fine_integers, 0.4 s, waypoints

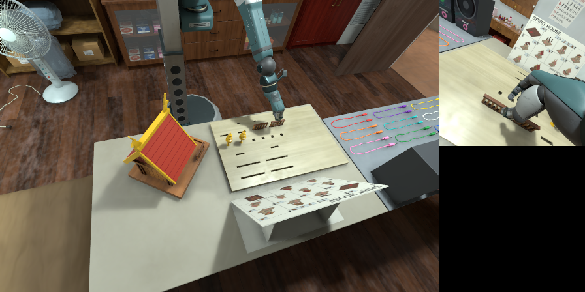R 299 -686 895, 25 0 -97, -2 -100 -1, 12, tips 15 28 124, 16 65 125, 6 44 74. Base. Camera -190 -1208 1588, 21 51 -84, 96 -27 8
29901,-68629,89544,-31124,331,-3884,1153,1463,2780,12436,1550,6513,12530,627,4352,7427,0,0,0

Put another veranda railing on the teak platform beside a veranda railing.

31825,-69177,89144,-31189,33,-3928,1264,1461,2816,12442,1538,6547,12529,623,4348,7399,42,0,9
